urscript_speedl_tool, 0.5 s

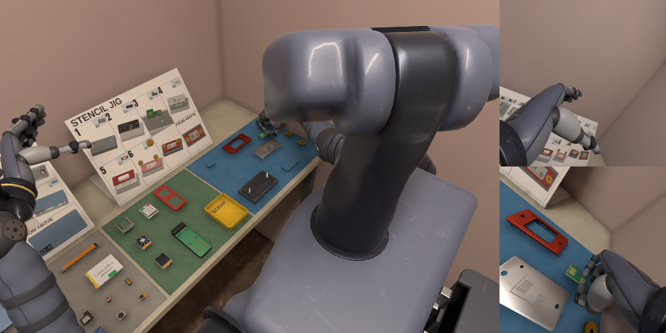R 70 817 1021, -1 100 2, -77 -2 64, 6, tips 18 31 107, 18 61 108, 6 44 65, -10 41 59, -21 41 53. L -355 384 492, 49 9 87, 82 29 -49, 96, tips 15 12 123, 21 -106 124, 4 -106 125, -13 -107 122, -28 -104 102. Base. Camera 824, 0 70 71, 100 0 0

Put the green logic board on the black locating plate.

speedl(in_tool([0.067, -0.043, -0.113, 0.01, 0.01, -0.02]), a=5) # right
rq_move(255) # right
set_thumb([0.000, 0.000, 0.000]) # right
set_index([0.000, 0.000, 0.000]) # right
set_middle([0.000, 0.000, 0.000]) # right
set_ring([0.000, 0.000, 0.000]) # right
set_little([0.000, 0.000, 0.000]) # right
speedl(in_tool([0.000, 0.000, 0.000, 0.00, 0.00, 0.00]), a=5) # left
rq_move(0) # left
set_thumb([0.000, 0.000, 0.000]) # left
set_index([0.000, 0.000, 0.000]) # left
set_middle([0.000, 0.000, 0.000]) # left
set_ring([0.000, 0.000, 0.000]) # left
set_little([0.000, 0.000, 0.000]) # left
set_base([0.000, 0.000, 0.000])
